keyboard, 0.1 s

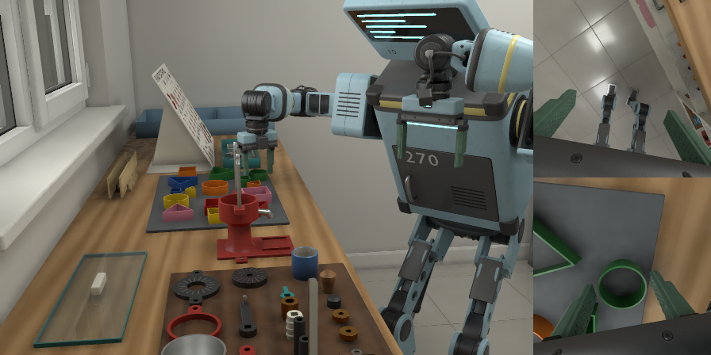R -35 443 1620, 0 100 0, 91 0 42, 68. L 326 277 1097, 0 100 0, -78 0 63, 110. Base. Camera 1328, -1 28 96, 100 2 0

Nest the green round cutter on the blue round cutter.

R> x16
